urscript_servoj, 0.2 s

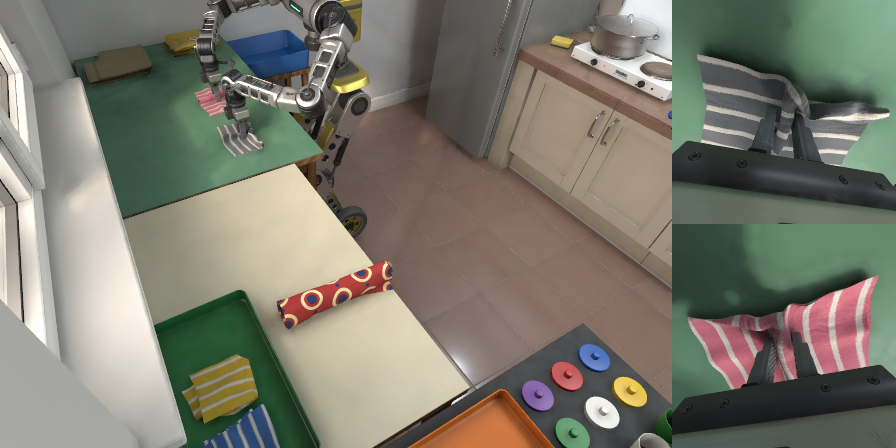R joints 71 36 -89 99 73 -82 62, 432 -133 14, 0 0 -100, -4 100 0, 22. L joints 53 38 -66 101 62 -95 56, 429 166 14, 0 0 -100, -1 100 0, 22. Torso joints 376. Base. Camera 765 1511 919, -33 -61 -72, -88 48 0
servoj([1.2363, 0.6263, -1.5523, 1.7231, 1.2747, -1.4338, 1.0783]) # right
rq_move(203) # right
servoj([0.9293, 0.6674, -1.1483, 1.7595, 1.0877, -1.6507, 0.9759]) # left
rq_move(204) # left
set_torso([0.376])
set_base([0.000, 0.000, 0.0000])

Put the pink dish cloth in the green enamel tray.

servoj([1.2347, 0.6309, -1.5526, 1.7237, 1.2739, -1.4322, 1.0749]) # right
rq_move(212) # right
servoj([0.9288, 0.6627, -1.1503, 1.7575, 1.0856, -1.6498, 0.9784]) # left
rq_move(211) # left
set_base([0.000, 0.000, -0.0002])
